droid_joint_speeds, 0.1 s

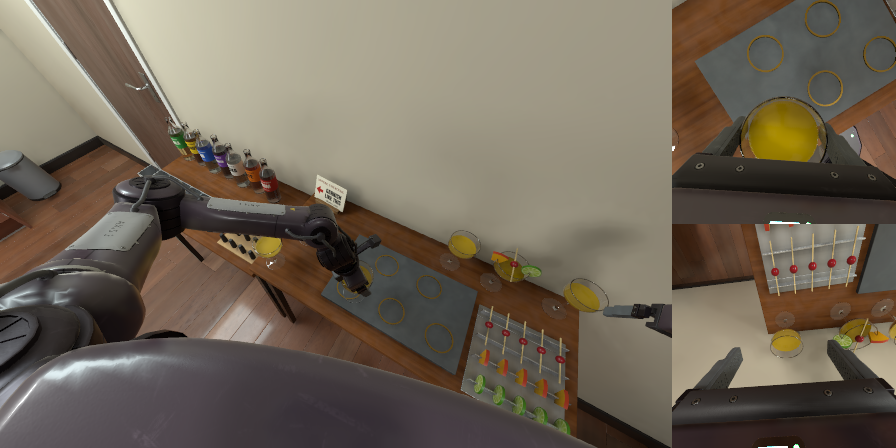R joints 85 104 -99 101 -56 -7 104, 389 -579 282, 33 -11 -94, 32 95 0, 110. L joints 64 34 -97 104 -51 -29 93, 417 18 159, 20 -28 -94, -81 -59 0, 94. Torso joints 937. Base. Camera 126 14 818, 56 14 -81, 23 -97 0

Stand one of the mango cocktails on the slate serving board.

[0.03, 0.03, 0.06, 0.03, -0.09, 0.00, 0.01, 0.00, 0.00, -0.59, 0.02, -0.21, -0.21, -0.17, 0.40, 0.21, -0.024, 0.000, 0.000, 0.00]
